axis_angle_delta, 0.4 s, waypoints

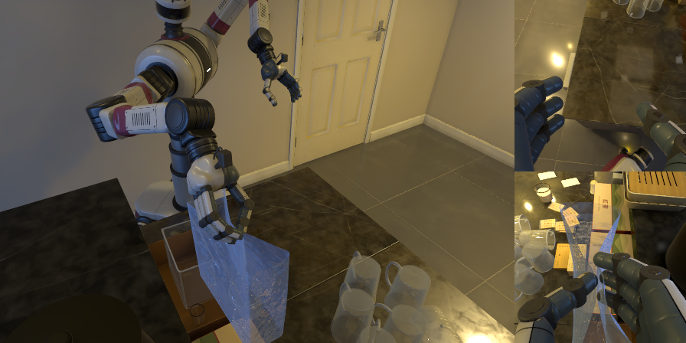R 538 -823 410, 52 -55 -65, -65 -75 12, 1, tips 0 -12 142, 23 3 145, 0 7 147, -23 2 145. L 483 -58 330, 52 -47 -71, -66 -75 0, 78, tips 0 48 145, 23 -47 147, 0 -48 146, -23 -47 146. Camera 696 -1258 873, -21 79 -58, 97 25 0

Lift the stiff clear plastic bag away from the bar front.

right position: -1.0 -5.9 -1.8; rotation: -0.12 -0.05 -0.99 7.5; gripper: 0.0; thumb: 0.0 0.4 -0.1; index: 0.0 0.0 0.0; middle: 0.0 -0.6 -0.2; ring: 0.0 0.0 0.0
left position: 0.0 0.0 0.0; gripper: 7.9; thumb: 0.0 0.0 0.0; index: 0.0 0.0 0.0; middle: 0.0 0.0 0.0; ring: 0.0 0.0 0.0
